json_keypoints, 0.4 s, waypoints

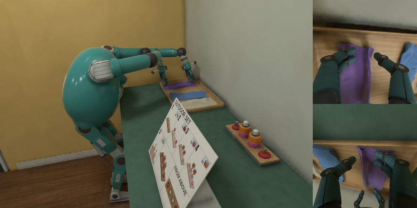R 487 153 53, 20 -23 -95, 0 97 -23, 42, tips 0 -30 145, 12 29 146, -12 29 147. L 704 160 50, 28 -24 -93, -2 -97 25, 41, tips 0 30 145, 12 -29 147, -12 -29 147. Base. Camera 196 -1453 667, 11 89 -43, 98 -16 -9
{"right": {"points": [462.4, 180.7, 167.3, 486.6, 123.3, 60.2, 486.8, 183.2, 45.8], "thumb": [0.0, -29.9, 145.3], "index": [11.5, 28.7, 146.3], "middle": [-11.5, 28.8, 146.7]}, "left": {"points": [671.0, 189.2, 161.5, 703.8, 130.3, 57.6, 705.0, 189.9, 42.4], "thumb": [0.0, 29.9, 145.5], "index": [11.5, -28.5, 146.6], "middle": [-11.5, -28.8, 146.7]}, "base": [0.0, 0.0, 0.000]}

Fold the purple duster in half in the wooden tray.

{"right": {"points": [463.4, 177.1, 194.2, 487.3, 117.4, 86.1, 487.5, 191.5, 71.6], "thumb": [0.0, -38.4, 145.3], "index": [11.5, 37.3, 146.3], "middle": [-11.5, 37.3, 146.7]}, "left": {"points": [670.5, 186.7, 186.1, 703.8, 124.7, 81.8, 704.6, 198.3, 65.6], "thumb": [0.0, 38.4, 145.5], "index": [11.5, -37.2, 146.6], "middle": [-11.5, -37.3, 146.7]}, "base": [-0.1, 0.1, 0.000]}
